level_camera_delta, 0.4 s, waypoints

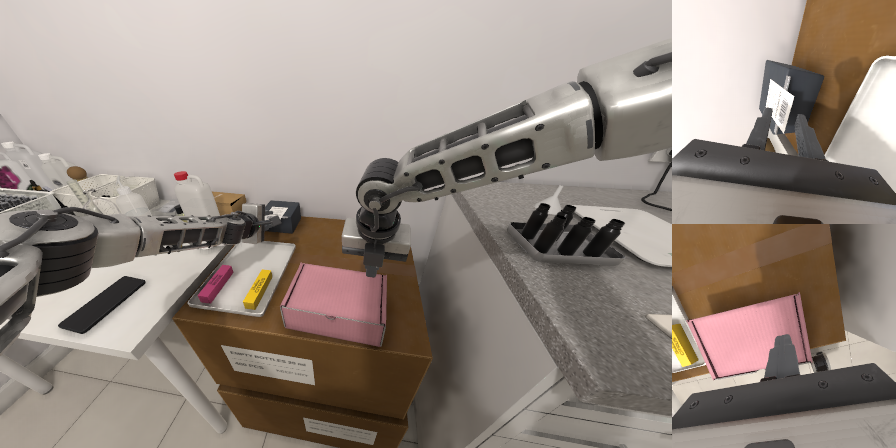R 73 333 330, 4 98 20, 98 0 -20, 0. L -224 399 627, 15 42 89, -7 91 -42, 33. Base. Camera 1206, 0 55 83, 100 0 0

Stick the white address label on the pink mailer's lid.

R500500500 L503500515500500500500 B500500500
